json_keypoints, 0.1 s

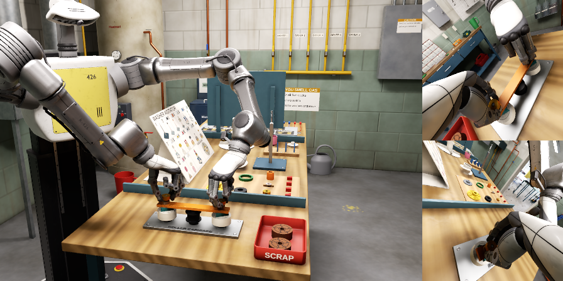R 524 55 871, -1 0 -100, 32 95 0, 18, tips 16 33 134, 26 66 134, 7 68 135, -11 44 64. L 667 150 871, 1 1 -100, -11 99 1, 18, tips 16 -35 133, 26 -70 136, 7 -68 135, -11 -43 65. Base. Camera 1366 -556 1324, -70 66 -26, 69 72 -1
{"right": {"points": [524.3, 55.1, 990.9, 517.3, 36.8, 871.0, 529.7, 73.3, 870.9], "thumb": [15.6, 32.5, 133.8], "index": [25.9, 66.2, 134.5], "middle": [6.8, 68.1, 134.7], "ring": [-10.7, 44.2, 63.5]}, "left": {"points": [666.5, 148.7, 991.3, 665.3, 168.7, 871.4, 669.6, 130.6, 871.2], "thumb": [16.0, -34.6, 133.5], "index": [26.0, -70.1, 136.2], "middle": [6.5, -68.2, 135.0], "ring": [-10.5, -43.4, 64.9]}, "base": [0.0, 0.0, 0.000]}

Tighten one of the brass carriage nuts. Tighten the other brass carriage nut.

{"right": {"points": [522.6, 55.3, 992.1, 513.9, 47.3, 872.1, 531.5, 63.5, 872.1], "thumb": [17.6, 56.5, 125.8], "index": [24.0, 55.7, 130.8], "middle": [6.3, 56.9, 129.8], "ring": [-10.6, 44.7, 61.6]}, "left": {"points": [666.6, 149.1, 991.2, 671.0, 160.1, 871.3, 662.5, 139.1, 871.2], "thumb": [17.0, -54.6, 125.5], "index": [23.8, -55.5, 131.1], "middle": [6.5, -57.2, 130.0], "ring": [-10.5, -44.4, 61.9]}, "base": [0.0, 0.1, 0.000]}
